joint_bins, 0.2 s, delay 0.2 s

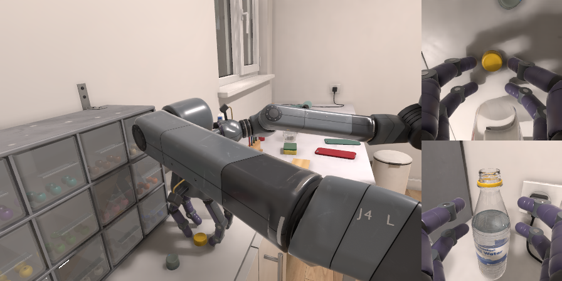R joints 12 13 -21 94 48 -22 59, 816 -64 145, 83 54 -14, 54 -84 0, 77, tips 22 -48 176, 22 48 176, -22 48 176, -22 -48 176. L joints 36 27 -34 77 -136 95 21, 652 148 19, -1 -8 -100, 100 -4 0, 44, tips 22 31 176, 22 -31 176, -22 -31 176, -22 32 176. Torso joints 690. Camera 408 547 390, 44 -84 -32, -89 -44 -7

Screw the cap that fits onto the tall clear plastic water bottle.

128 128 128 128 128 128 128 82 128 132 128 128 124 128 128 124 128 128 132 128 128 128 128 129 128 128 128 22 128 126 128 128 130 128 128 130 128 128 126 128 128
